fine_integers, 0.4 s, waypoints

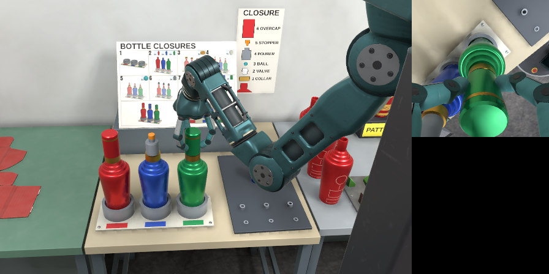R 458 242 251, 0 0 -100, -99 -16 0, 35, tips 0 -24 151, 24 14 152, -22 13 151. Base. Camera -422 391 839, 82 -18 -54, -19 -98 2
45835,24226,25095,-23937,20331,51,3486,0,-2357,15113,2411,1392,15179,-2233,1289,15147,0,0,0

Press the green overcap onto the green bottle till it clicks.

45826,24199,23675,-23985,20377,16,2114,0,1044,13014,-2088,-907,11662,2166,-1010,11549,-6,0,-4
